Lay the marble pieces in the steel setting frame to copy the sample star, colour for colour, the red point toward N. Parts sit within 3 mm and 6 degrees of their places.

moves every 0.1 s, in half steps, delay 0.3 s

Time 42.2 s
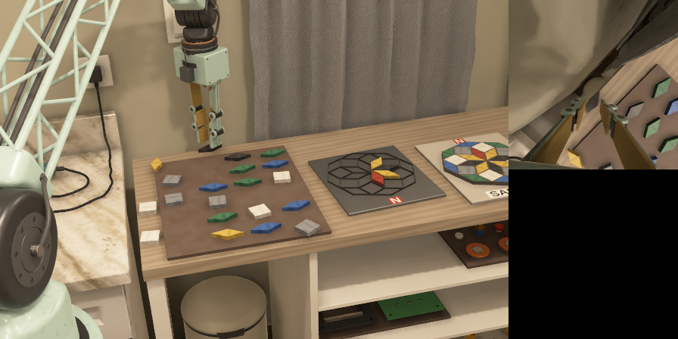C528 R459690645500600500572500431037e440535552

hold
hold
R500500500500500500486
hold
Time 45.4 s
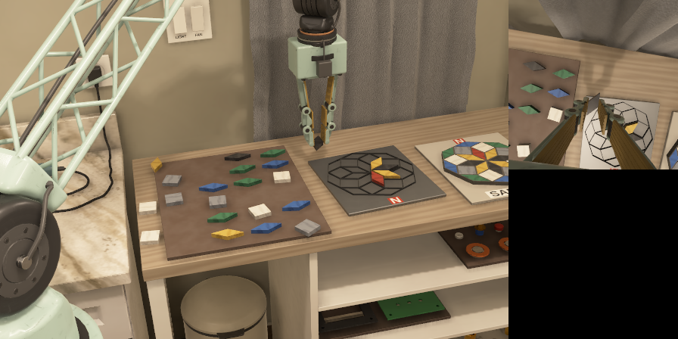C528 R531680616499600501597501526025e482528532

R557530475501468496500
R535528486501478496500
R515518494501488496500
R504510499
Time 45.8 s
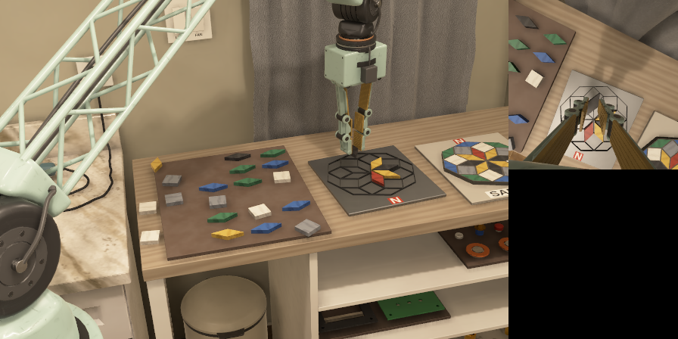C528 R550683609498600500585502552025e494534528

R500502500
hold
hold
hold
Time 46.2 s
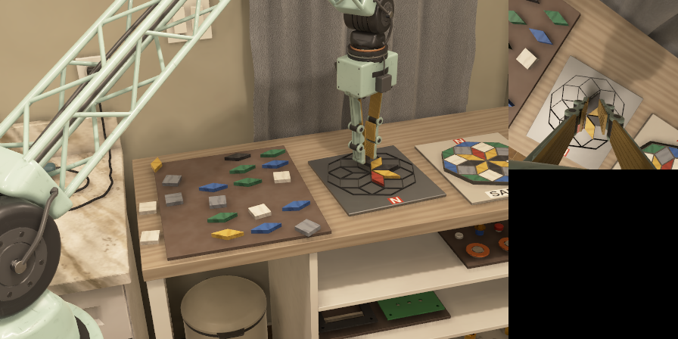C528 R555687607500600500579500561025e497537528

R498504501
R498508501
R500512500
R500510500
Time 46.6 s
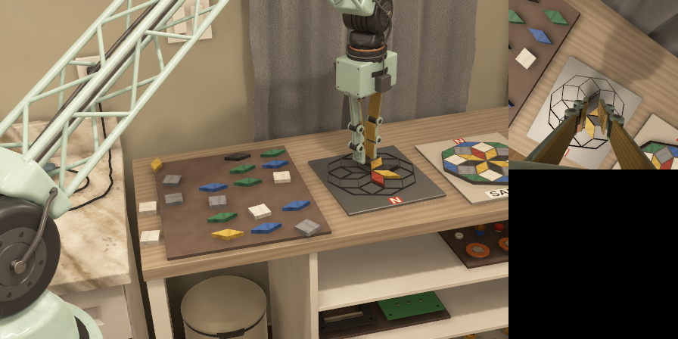C528 R555687607500600500579500561025e497537528

R500508500
hold
hold
R500500500
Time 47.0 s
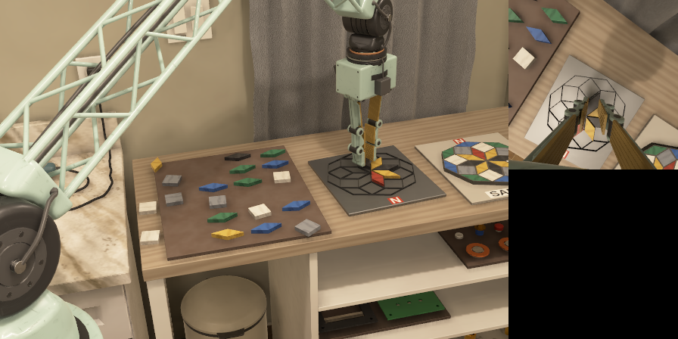C528 R555689607500600500579500561025e497538528

hold
hold
R500500500500500500510
R500500500500500500505
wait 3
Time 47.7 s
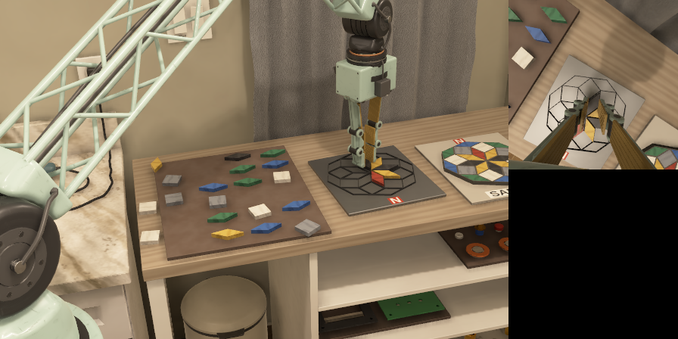C528 R555690607500600500579500561025e497538528

hold
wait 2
R500494500
R499486498500500500506
R495468495
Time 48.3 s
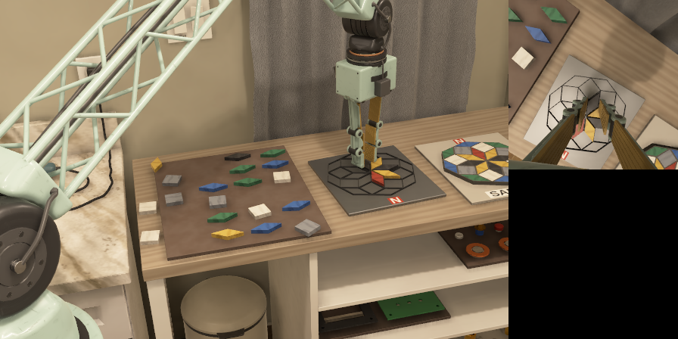C528 R555690607500600500579500561031e497538528

R487456489500498500500
R468456476500496500500
R449468459498494501500
R430482443498490501500
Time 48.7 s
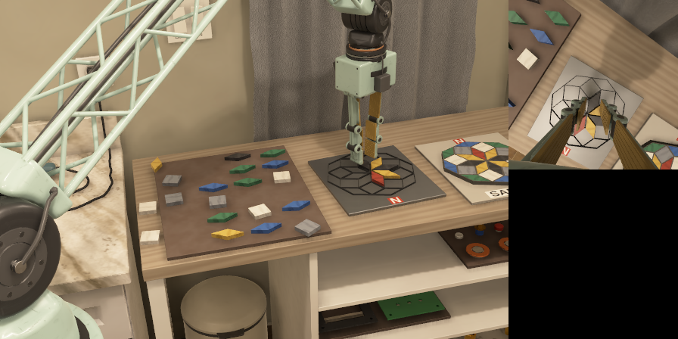C528 R555686606500600501579499561037e496536527

R419492434499486502500
R413498429499484502500
R413500427497484503500
R411500428497482503500
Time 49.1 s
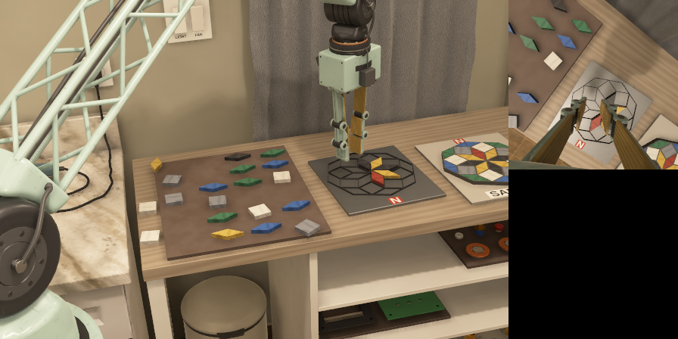C528 R543680597501600501575498566037e490522522

R409500428497482503500
R411498428495484504500
R411500428495484504500
R411500428497482503500
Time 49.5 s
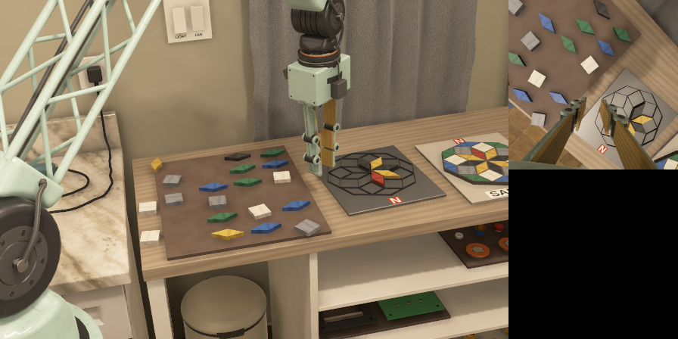C528 R525680581501600502567498574037e481508516

R411500428497482503500
R413500427495482504500
R411500428495482504500
R409504428497484503500
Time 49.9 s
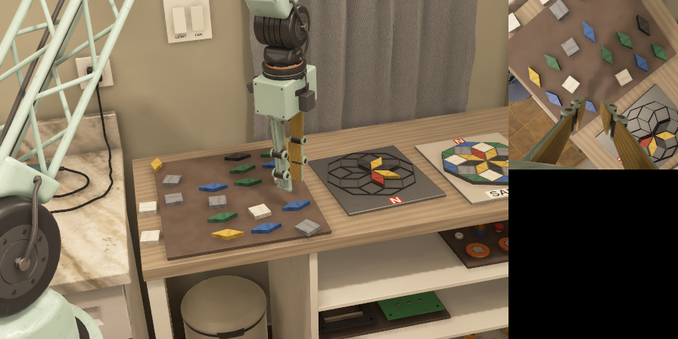C528 R506680566502600502557497582037e472497510

R413508427497486503500
R419516434495486505500
R427524442495488505500
R448528457
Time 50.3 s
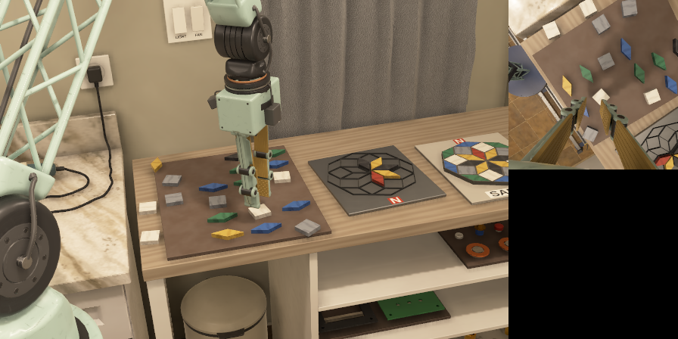C528 R488680550502600502547497588037e463489506

R467528472497496503500
R486520487
R495512497
hold
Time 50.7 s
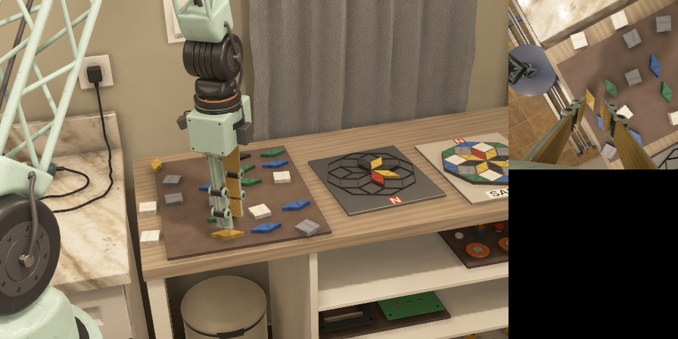C528 R475685539501600501541499591037e458487506

hold
R500500500
hold
hold
